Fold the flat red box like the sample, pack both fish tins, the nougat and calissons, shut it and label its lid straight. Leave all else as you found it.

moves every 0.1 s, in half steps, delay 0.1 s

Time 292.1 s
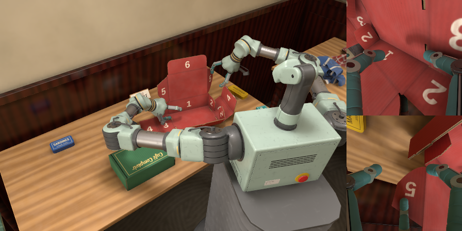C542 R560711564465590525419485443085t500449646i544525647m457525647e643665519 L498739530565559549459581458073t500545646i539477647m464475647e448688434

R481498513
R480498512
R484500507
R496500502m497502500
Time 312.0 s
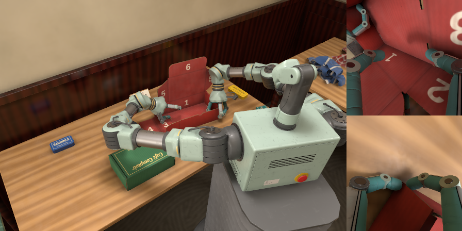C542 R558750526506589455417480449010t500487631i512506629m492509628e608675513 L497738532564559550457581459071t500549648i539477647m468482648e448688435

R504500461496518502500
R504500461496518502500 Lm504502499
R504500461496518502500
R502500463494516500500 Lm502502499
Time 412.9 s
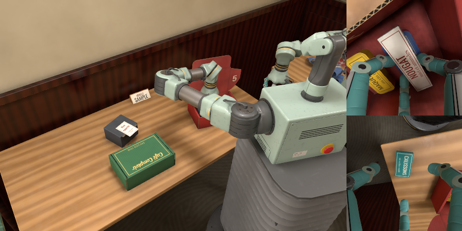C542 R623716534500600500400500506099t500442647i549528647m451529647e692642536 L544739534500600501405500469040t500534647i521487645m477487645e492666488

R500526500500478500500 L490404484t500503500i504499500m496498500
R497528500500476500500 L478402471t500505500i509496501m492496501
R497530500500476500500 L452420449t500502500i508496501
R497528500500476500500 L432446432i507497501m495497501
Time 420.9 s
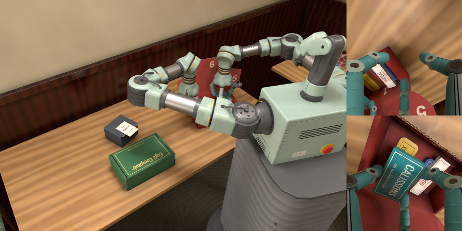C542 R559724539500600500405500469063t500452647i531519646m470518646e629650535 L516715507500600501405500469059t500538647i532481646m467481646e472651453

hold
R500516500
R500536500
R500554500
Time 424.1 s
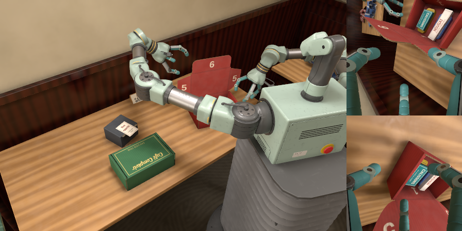C542 R590723542460591488414458472089t500447647i546526646m454526646e684663540 L505678547575562524488548413091t500554647i547473646m454473646e476653465

hold
hold
hold
L505496497
L505496497
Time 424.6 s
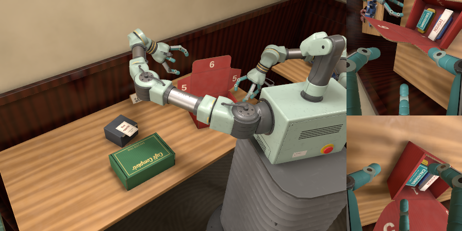C542 R590723542460591488414458472089t500447647i546526646m454526646e683663540 L505679547575561524488548413091t500554647i547473646m454473646e476653465

hold
L504496498
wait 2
R497512495499500502500t500505500i495497500m505497500 L525504508
R492524491 L547514516
R489536488t500505500 L572526524
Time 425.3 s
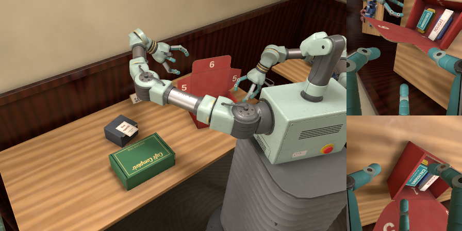C542 R590723542460591488414458472087t500448647i545526646m455526646e683663540 L505679547575561524488548413091t500554647i547473646m454473646e476654465

R491536489t500501500i499500500m501500500 L582534527
R494532492t500504500i494497500m506497500 L582538527
R498524496t500503500i498499500m502499500 L574540523
R500522497t500504500i496498500m504498500 L561538517500498500500
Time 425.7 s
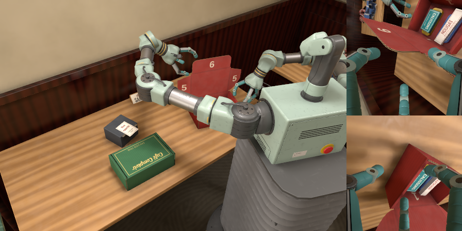C542 R588729541460591487414458472077t500453647i540523646m460523646e681667540 L517684552575562524488548413091t500554647i547473646m454473646e478657468

R501520498t500501500i501500500m499500500 L549534513502500501500
L532520509512508505500
Rt500499500m499500501 L517506504522518508500
L508494499532522511500
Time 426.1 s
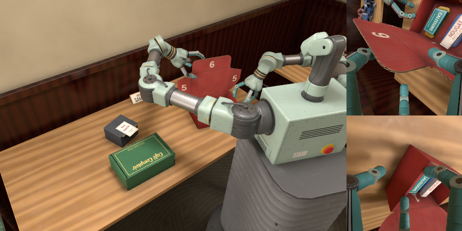C542 R588731541459590487414456472074t500456647i539524645m462523646e682669540 L526690555575562524487549414091t500554647i547473646m454473646e479661471

Ri500497502 L505490494537522512500
Rm498499502 L505488488540520515500
R500516494i500496502m497498502 L506488484541516516500
L505490481543516518500
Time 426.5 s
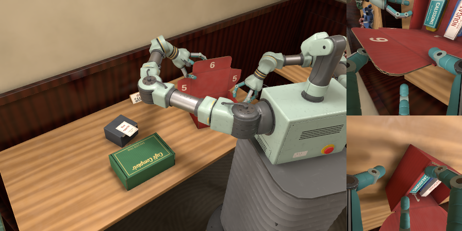C542 R588731541458590487415456472075t500455647i539525646m463524646e682669540 L528689555574562527473564428092t500555647i546472646m454473646e478661469

Ri500495502 L505494481544514519500i502502500
Rm497498501 L505498481543516520500t500498500i504503500
Ri500495502m497498501 L507504480543516523500
Rm497498501 L507510480542516525500t500498500i506503500
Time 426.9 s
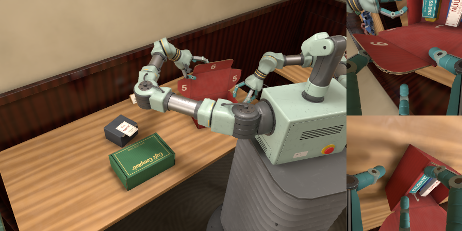C542 R588731541458590487415456472074t500455647i539524646m462523647e682670540 L529688552570562536461575447091t500555647i543471646m454473646e475662462

Ri501494502m496498501 L507518480541516526500i506504500
L505532481538516524500i507504500
Ri501494501 L506546484532514521500t500502500
Ri502494501 L502560488t500504500i508505500
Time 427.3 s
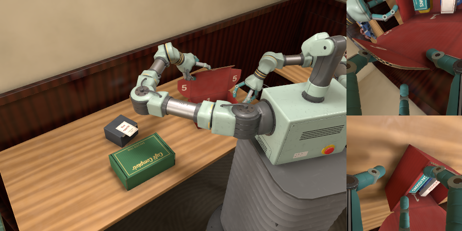C542 R588731540458590486415456473073t500455647i538523647m461522647e682670540 L531690548565562544447578467088t500550646i544470646m454473646e472664456

Rm496498500 L501566496506504505500i506507500
L498552499t500504500i506508500
Rm496499500 Lt500504500i505509500
Ri502494501 Lt500504500
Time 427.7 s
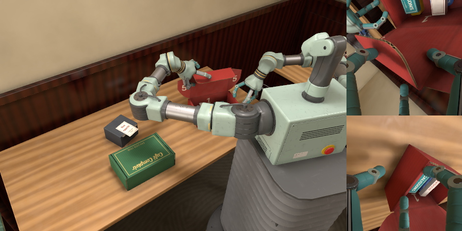C542 R588731540458590486415456473073t500455647i538523647m461522647e682670540 L531699547564562546443578474092t500552646i549470646m454473646e472668453

Ri502494501 Lt500504500i501508500
Li499507500
Li498506500
Li497506500
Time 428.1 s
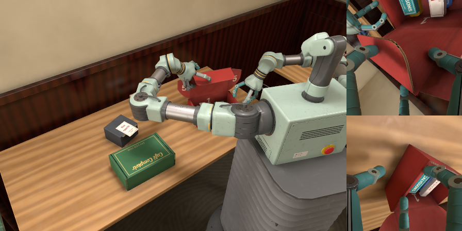C542 R588731541458590486415456473074t500455647i539523647m460522646e682670540 L531700547564562546443578475094t500554646i552474646m454473646e472668453

Rm498500501 L499494502503500503500t500507500i500504501m496498500e500490503
Ri502493501 L499474502506502505500i500503501
L496454499t500506500i499502501
Rm499501501 L491440498502500501500
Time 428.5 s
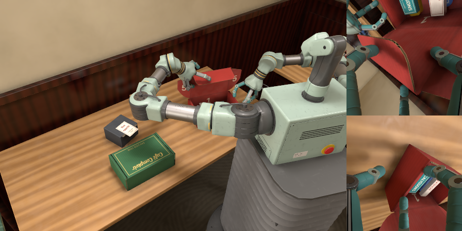C542 R588731541458590486415456473075t500455647i539523647m460522646e682669540 L531699547563562547442578475099t500559646i551474647m451472646e472667453

L485438490496500499500i499501500
L477438481t500499501
R503506497 L468448473t500498501i499500500
R505484497503498497500 L461464472497504500500t500497500i499499500
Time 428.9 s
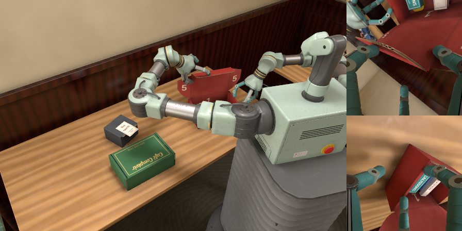C542 R588731541458590486415456473075t500455647i540523647m461522646e682669540 L529689546563562546442578475101t500562647i550474647m450471646e471663452

R512454502501496498500 L455476476496506502500t500497499i499498499
R520422507499494502500m499501501 L452484476493510505500
R536400517498494506500i498503500m501500500 L448484475494512508500t500499500i500498500
R550394524494492508500i498505499m502500499 L442486475492514509500
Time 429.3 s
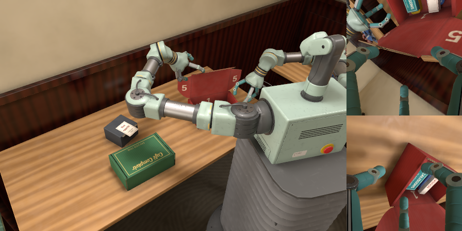C542 R589725541459590485415456472075t500455647i541517647m459523647e683666540 L521685542564564543441577475099t500558646i549472646m450471646e470660449

R557394535492490509500i499505499 L443494484489516509500
R552396547492488509500i500503499 L449504499487520513500
R529406561491488511500 L460514513484524513500
R497422576491490511500 L473520527484526513500
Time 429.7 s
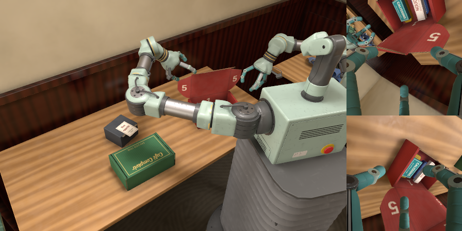C542 R597708547455587480418451469074t500455647i539522647m461523647e691658538 L511684539564569533435572477099t500558647i550471647m450471646e470658450

R465442585492490509500 L485524534484524513500
R445458584495492509500 L493526536487522513500
R439470579496492507500 L497524534488520511500
R442478569496494507500 L498522530489518509500
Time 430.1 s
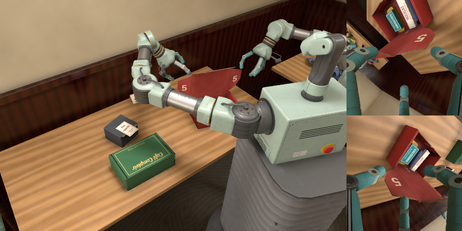C542 R594697560452584473423445467074t500455647i539522646m461523646e683653540 L507688544563576518427565480099t500558647i550471647m450471646e475654463

R450482560498494506500 L501518527489516509500
R459484549498496506500 L501516524492514509500
R470488535 L503510518494510508500
R485492518
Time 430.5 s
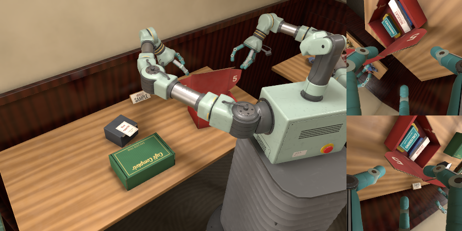C542 R584694571450581469427442465074t500455647i539522646m461523646e666651542 L506692549560580507422560484099t500558647i550471647m450471646e482652475

hold
hold
hold
hold
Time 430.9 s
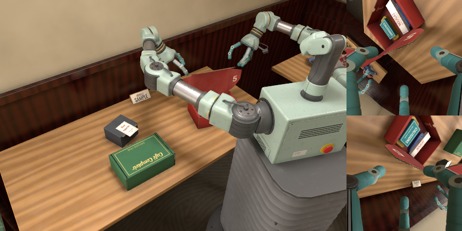C542 R582693574450581469427441465074t500455647i539522646m461523646e661651542 L506693550559581504420559485099t500558647i550471647m450471646e484651478

R504498498
hold
R500504494 L508504496t500492500i493504500m508504500
R492514491 L515514497503500500500t500488500i490506500m511506500
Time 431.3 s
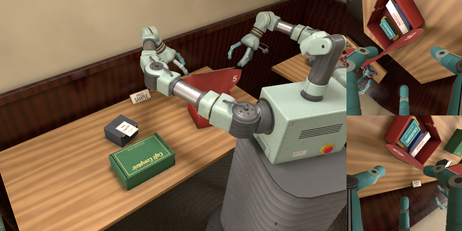C542 R582693574450581469427441465074t500455647i539522646m461523646e662651542 L506693550559581504420559485099t500558647i549471647m450471646e484651478

R486524486502500501500 L522524495i491506500
R482530485 L527528496504500501500t500494500i496503500m504503500
R482530485504498501500 L527530496t500500499
R483532483504498501500 L527530496504500501500t500496499i494503499m506504499
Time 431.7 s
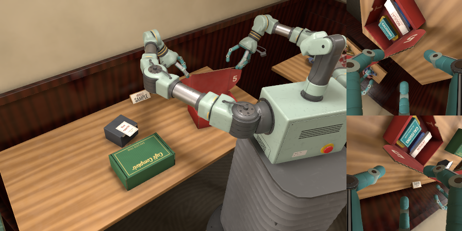C542 R579697572449581469427441465074t500455647i539522646m461523646e661653542 L509697550558581505420559486076t500546647i540477647m460477646e483654477

R483530483 L527530496t500500501i499500500m501500500
R483530483504500501500 L528530495504500501500t500496500i495503499m505502500
R480530483 L529530496t500501500i502499500m498499500
R480532483504500501500 L528530498504498501500m498499500
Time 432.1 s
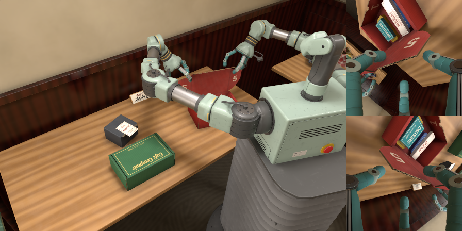C542 R576703570449581471428442463074t500455647i539522646m461523646e661656542 L513703550558581507420558487069t500543646i537479646m464479646e482658475

R486526486498508499500 L521526497497490500500
R498516490490522494500 L509516495488476498500
R505506494481536492500 L502506494478464498500
R511500496476544488500 L498500493474458497500
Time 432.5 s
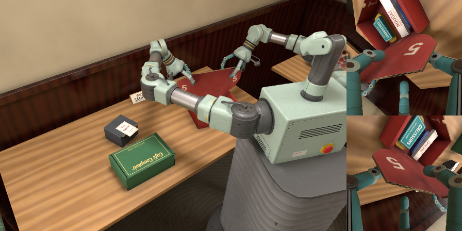C542 R573707568449581472424442469074t500455647i539522646m461523646e660659542 L516707550558581509421558479074t500545646i539477646m461478646e481661474

R512500495472544492500 L498498490474456491500
R516498493469542500500 L496498486476458482500
R516500490467540509500 L497498482478458474500
R516498487466540513500 L498500480480460470500
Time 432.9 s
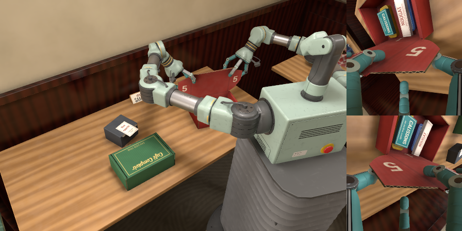C542 R575708568445579473418442499074t500455647i539522646m461523646e664661542 L515708548561579511434558452074t500545646i539477646m461478646e479662471

R513500485466540516500 L501500480482460469500
R510502482467540517500 L505502481481462466500
R508504475469536521500 L512504479487464463500t500500501
R504504467473528529500i499501500 L520504473495470459500i499500500
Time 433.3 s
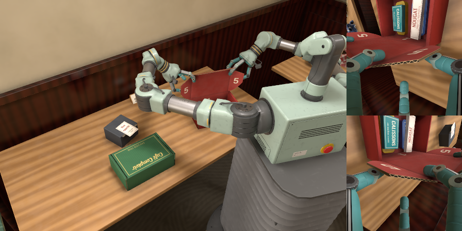C542 R576708566432568473427439529074t500455647i540522646m461523646e673668541 L515708546571568519458561433074t500545646i540478646m461478646e476667465

R499502457485516534500 L530502468510482464500t500500501
R492498454503500534500 L537496468522500477500
R485494453522486529500 L546494473533514491500i499499500
R478492455535478524500i500502501 L549492479540524502500t500499500
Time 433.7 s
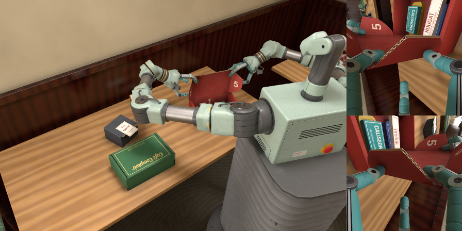C542 R575708560419553474441429538074t500454647i538522646m461523646e683679538 L520708541580553528476571434074t500546647i539478647m461478646e473674455

R478494458539472519500t500501500i501500500 L548494480543528508500
R481496460540470518500 L542496481545532509500
R488500461538466517500t500502500 L536500478542534509500
R494502461537466515500 L531502476539536509500t500498499
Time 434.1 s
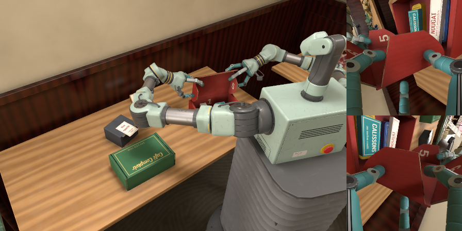C542 R572707553418550473446417512075t500454647i539522646m461523646e683683537 L526707538582550527464583457074t500546647i539477647m461478646e472676451

R497504466529470512500 L525504477532530509500
L518502484522520505500
Lt500499500
hold
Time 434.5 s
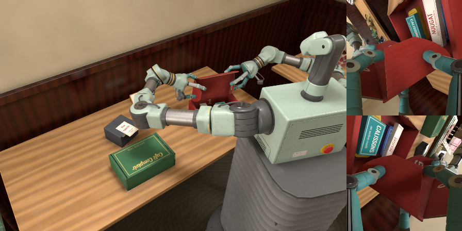C542 R571708549419549468451413491074t500455647i539522646m461523646e683684537 L530708535584549523455586477074t500545646i539477647m461478646e472677451

hold
Lt500499501
R501498496503498500500 L505498497502502501500
R504504485513486503500 L509504486510514506500
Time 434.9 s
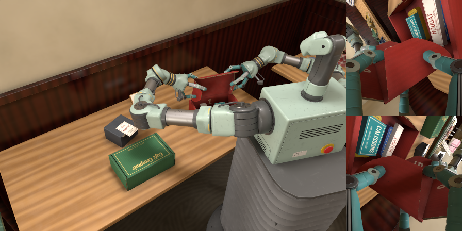C542 R571708548419549468451413491074t500455647i539522646m461523646e682684537 L530708535584549523455587479074t500545647i539477647m461478646e472677451

R508508475523474504500 L512508476519526511500
R513516466532466506500 L513514469528536516500
R514518465536462504500t500501500 L514518465531538516500
R518524463536462504500 L512524463531538519500t500501500
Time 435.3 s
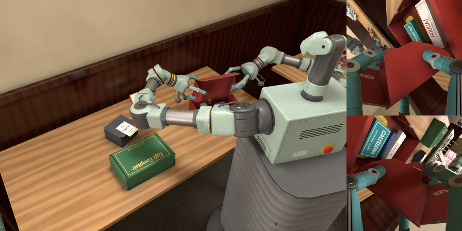C542 R572710545423552464455415473075t500455647i539522646m460523646e682684537 L531710531583552517448585495074t500544647i539477647m461478646e472677451

R520528464536460501500 L509528461531538519500
R523530467537460502500m503499500 L505530463530540520500m501500501
R523532470536462501500 L501532464530540520500t500499500
R522530477535468496500 L499530470526534525500m502500501
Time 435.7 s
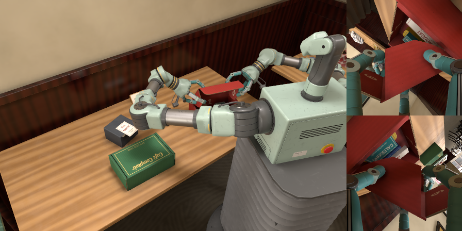C542 R576715539430559459466422447076t500455647i539522646m459523646e682683537 L532715525580559509441578521076t500546647i539477647m459477647e472677450

R523528482532476487500m504499500 L496528473518524528500m503501500
R522524490526490475500 L494522479507508535500
R522520495522504464500m505498500 L490518484498496543500m504503499
R519514495519516459500 L492514485493484546500
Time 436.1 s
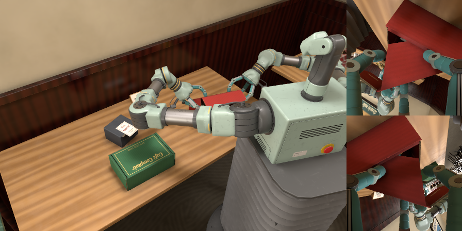C542 R579720537441571462467436431075t500456647i539522646m459524647e682680538 L530720521570571505432564536075t500545647i539477647m459476647e472676449

R518510491519522456500t500499500m505497500 L494510485490480546500m504503500e498466512
R514508486516524456500 L500508482487476544500e501472517
R513508482515524458500m504497500 L502508478485476542500e503476521
R511520481511520468500m503497500 L505520478489480532500m503503500e503488515
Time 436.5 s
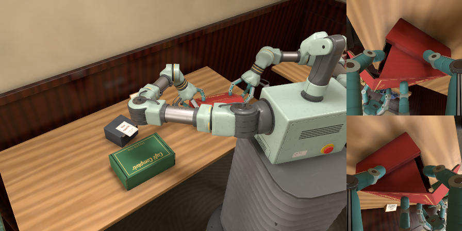C542 R582723536457587476445454430074t500455647i539522646m462523647e678670541 L529723518549587507414546523074t500545647i539477647m461477647e471671450

R510528482507512480500m502497500 L505528481494488523500e502502510
R505508494503506490500 L504506493m503503499e502500510
R501472508 L499472507e504490517
R498444524i499501500m501498500 L492444522
